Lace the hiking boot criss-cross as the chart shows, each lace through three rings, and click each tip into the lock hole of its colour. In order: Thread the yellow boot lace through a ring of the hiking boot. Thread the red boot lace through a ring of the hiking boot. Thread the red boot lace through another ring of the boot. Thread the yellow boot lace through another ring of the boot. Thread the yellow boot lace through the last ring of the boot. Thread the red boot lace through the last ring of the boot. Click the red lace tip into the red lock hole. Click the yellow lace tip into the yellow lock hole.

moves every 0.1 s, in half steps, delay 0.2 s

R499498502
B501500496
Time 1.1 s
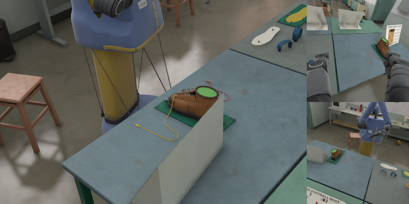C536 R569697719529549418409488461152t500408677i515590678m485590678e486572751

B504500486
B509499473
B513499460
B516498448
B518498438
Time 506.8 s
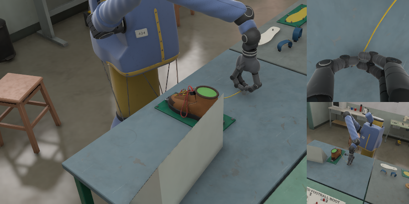C536 R580771626495600499430497572000t500492659i515510659m485507661e480642647

hold
hold
R479462499506520492500e452484481
R457428494512540483500e394476454
R444410491515548478500e360484436
R444412491517548477500e356500433
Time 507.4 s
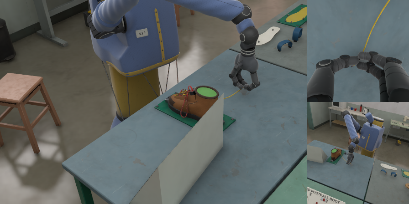C536 R576764625501600503442498581000t500492659i515510659m485507661e469639643

R446414491517550477500e355510437
R447426493522552480500e358524440
R447436494526552481500
R449448492532554480500
R451460492538556480500
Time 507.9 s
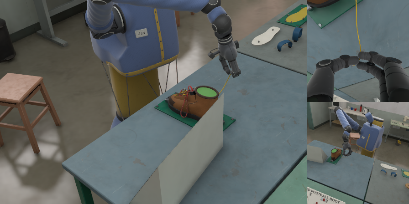C536 R561743623525596514485490598000t500492659i515510659m485507661e430642626

R451470492543556481500e364590441
R453474493543556481500e367594452
R451476492545556481500e365600463
R446480489547554482500
R440482484552548485500
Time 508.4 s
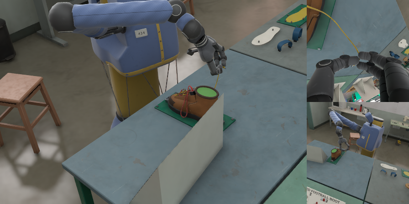C536 R549735620552581526531453583000t500492659i515510659m485507661e393664612

R437486476559542488500
R433492471563538489500e386618497
R433496469566536490500e385614508
R431496472565536488500e387612519
R433498471565534488500e394606528
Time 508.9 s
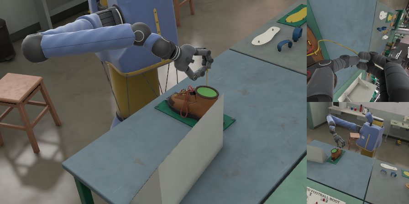C536 R532731613573557538549418528000t500492659i515510659m485507661e361693610

R444502475557530490500
R462510480545524491500
R486518487527516493500
R506526492512506497500
R516524498
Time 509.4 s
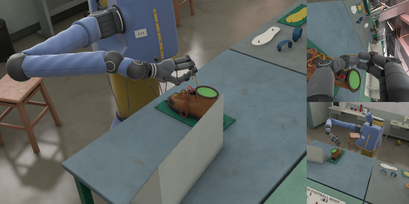C536 R519733606586534538544413477000t500492659i515510659m485507661e341713616

R514520499
R510514500
R506510499
R504504499
R502500501
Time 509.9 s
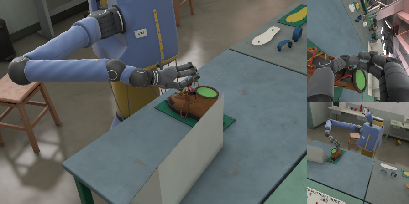C536 R522738605586533538544414475000t500492659i515510659m485507661e343715614

hold
hold
hold
hold
R502500501498500500500
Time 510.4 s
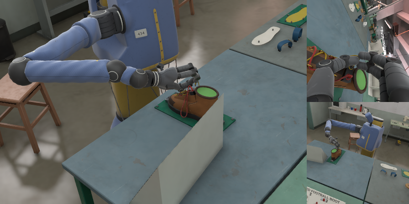C536 R523739605586533538544414475000t500492659i515510659m485507661e343716614

R502502501494500501500
R503502503492500502500
R503500503494500501500
hold
hold
hold
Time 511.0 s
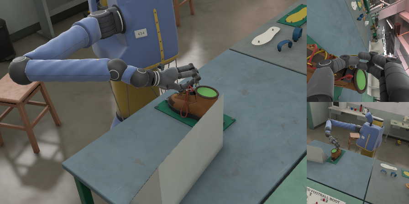C536 R523740605586535537545413479000t500492659i515510659m485507661e344715614

hold
R502498501
hold
R503500503
R503500503
R504498501
R504498501
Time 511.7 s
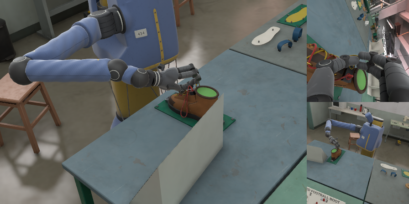C536 R523740605586535537545413479000t500492659i515510659m485507661e344715613

R502498501499500502500
R503498503
R503498503
hold
R502500501
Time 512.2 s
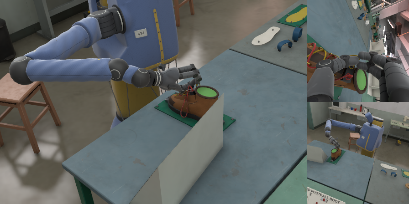C536 R524740605586536536545413479000t500492659i515510659m485507661e345714613

R500498502
hold
hold
hold
hold
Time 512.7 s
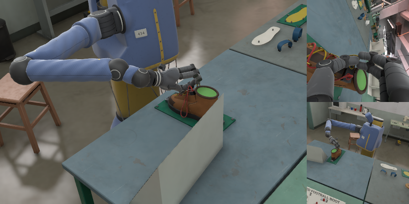C536 R524741605586536536545413479000t500492659i515510659m485507661e345714613

hold
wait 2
R498498500501500498500
R496498499
R493498498501500498500
R493500498501500498500
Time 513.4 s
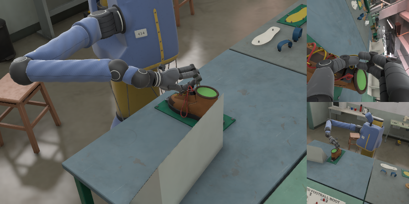C536 R524740604586535537544413479000t500492659i515510659m485507661e345715613

R493500498501498498500
R496500499501498498500
R498500499
hold
hold
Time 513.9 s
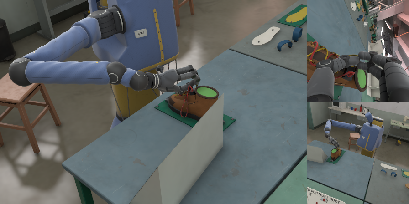C536 R522740603587533538543412478000t500492659i515510659m485507661e344716614

hold
hold
R498500500
R496500499
R496502499
R496502499
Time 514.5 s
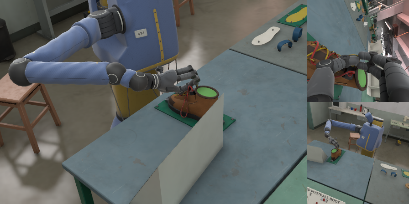C536 R522741603587533538543412478000t500492659i515510659m485508661e343717614

Rt500504497i500499499m500495497
hold
hold
Rt500505497i500498500m500493497
hold
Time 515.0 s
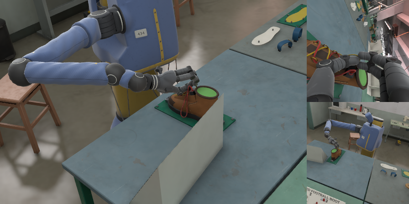C536 R521741603587533538543412478000t500492659i515509658m485508661e343717614

Rt500506496i500498499m500492496
hold
Rt500507495i500497499m500491496
R500500500
R502502500497502505500t500508494i500497499m500490495
R502504500496506509500
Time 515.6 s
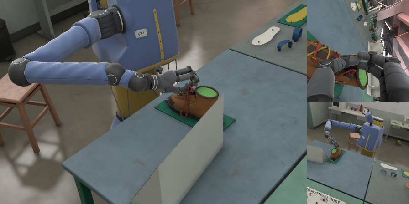C536 R521741603587533538543412478000t500493659i515507658m485508661e343717614

R502506501t500509493i500497498m500489494
hold
hold
Rt500510493i500496498m500487494
R500502500
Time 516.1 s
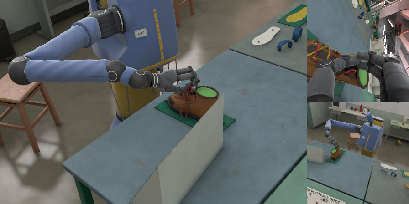C536 R521741603586536535545413479000t500493659i515506658m485509661e343715614

hold
Rt500511492i500495498m500486493
hold
Rt500512491i500495497m500485492
R501506498
R501508498t500513490i500494496m500484491
hold
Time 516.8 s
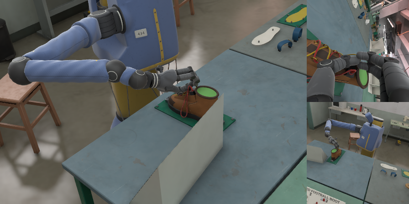C536 R521741602586536535545413479000t500494659i515505658m485509661e343715614

Rt500514489m500483491
R501508498
Rt500515489i500493496m500482491
hold
Rt500515488i500492495m500481490
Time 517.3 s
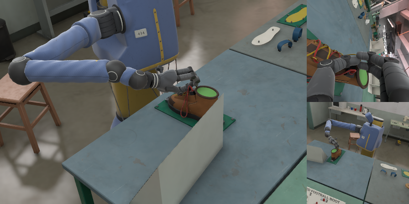C536 R522742602586536535545413479000t500494659i515505657m485509661e343715614

hold
Rt500516487i500491494m500480489
hold
R500510498
hold
R500512498
hold
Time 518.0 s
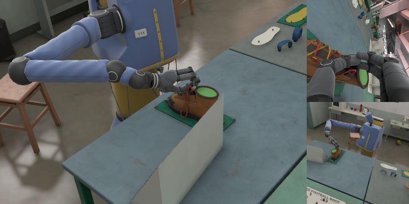C536 R521742602586536535545413479000t500495659i515505657m485510661e343716614

hold
hold
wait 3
R499512496500500500500
R499514496501498498500
R501514496503498497500
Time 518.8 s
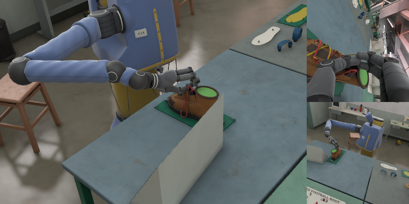C536 R521742602586536535545413480000t500495659i515505657m485510661e343716614

R501516496503498497500
hold
hold
hold
hold
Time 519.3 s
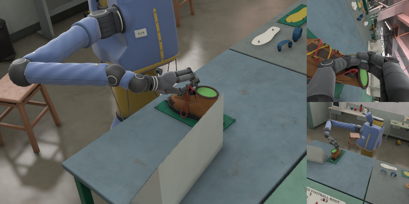C536 R521742602587533537542412480000t500496659i515505657m485510661e343718614

hold
R503514497
R504514499
hold
R504512499
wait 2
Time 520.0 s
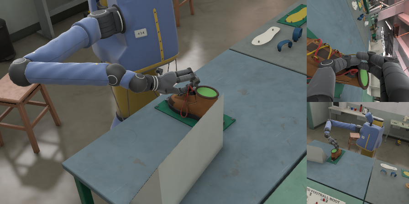C536 R521743602586534537543412480000t500496659i515505657m485510661e343717614

hold
R504512499
R506512501
hold
hold
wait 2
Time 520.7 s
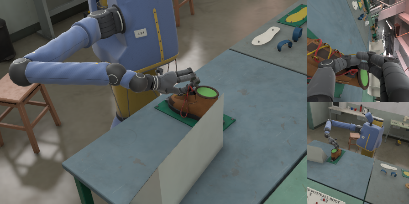C536 R522743602586535537544413480000t500496659i515505657m485510661e344717614

hold
R504512499504506501500
R502512500506510507500
R500512500506510507500
R500512500505510505500
hold
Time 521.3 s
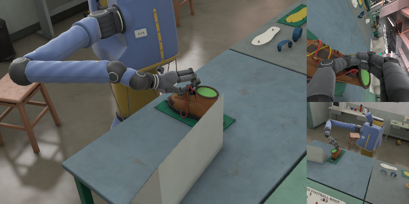C536 R522743602586538534547415476000t500496659i515505657m485510661e344716614

hold
R500510498502502501500
hold
hold
R500508498t500513490i500493496m500481491
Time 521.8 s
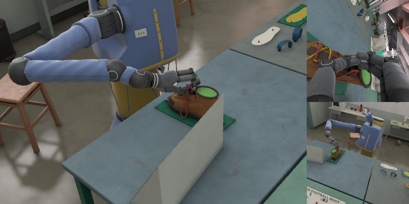C536 R522743602587538532547416473000t500496659i515505657m485510661e343716614

R498506499t500509493i500496498m500484493
R498504500t500507494i500498499m500486494
R498504500t500506495i500499499m500487495
R498502500t500505496i500499500m500488496
R498500500t500504496i500499500m500489496
R499498502t500504496
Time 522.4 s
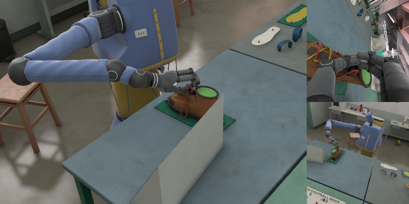C536 R522743602587538532547416473000t500495660i515506658m485510662e343716614

R499498502m500490496
R499496504t500504496i500499500m500491496
R497494505i500501500
hold
Rt500505496
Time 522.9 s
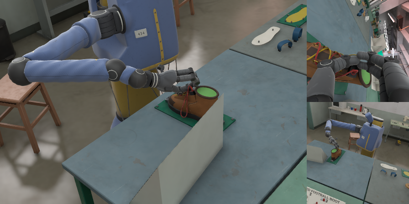C536 R521742602587538532547416473000t500493660i515506659m485508663e342716614

hold
hold
R501496504
hold
hold
hold
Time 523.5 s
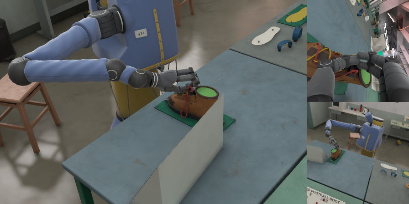C536 R522742603587538532547416472000t500493660i515507659m485508663e342716614

R500498502
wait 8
Rt500504497m500493496
Rt500500498i500502501m500497497
Rt500495498i500505501m500503497
Rt500492499i500507502m500506498
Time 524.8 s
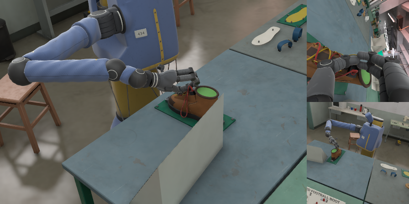C536 R522742602587538532547416473000t500493660i515507659m485508663e343716614

Rt500492499i500505501m500506498
hold
Rt500496500
hold
Rt500497501m500500501
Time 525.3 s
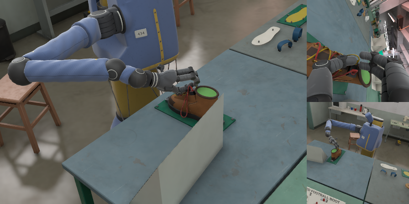C536 R521742602587538532547416472006t500485658i515513660m485514660e343716614

hold
hold
R497492505m500499500
R491486506
R485478506t500500501
R481474505t500502500
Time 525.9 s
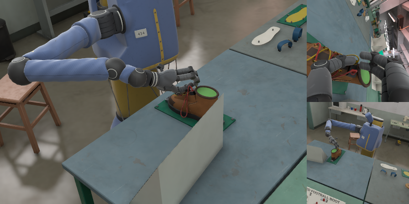C536 R521741603587538532547416472008t500483659i515513660m485514660e342715615

R474472502
R467468500
R456458498
R446448497
R435440502
